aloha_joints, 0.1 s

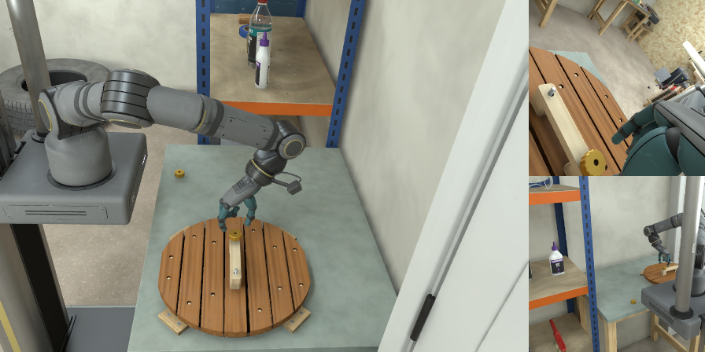R joints 53 61 61 89 124 -102 1, 410 -143 105, 0 0 -100, -95 -32 -1, 26, tips 12 12 104, 13 65 105, 5 37 61. Torso joints 573. Base. Camera 379 -878 759, 9 81 -58, 100 -6 7
[0.933, 1.059, 1.056, 1.557, 2.167, -1.775, 0.023, 0.33, 0.012, 0.012, 0.104, 0.013, 0.065, 0.105, 0.005, 0.037, 0.061, 0.573, 0.000, 0.000, 0.000]

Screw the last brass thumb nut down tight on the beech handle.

[0.976, 0.944, 1.102, 1.808, 1.927, -1.663, -0.344, 0.33, 0.012, 0.012, 0.104, 0.013, 0.065, 0.105, 0.005, 0.037, 0.062, 0.573, 0.000, 0.000, 0.000]
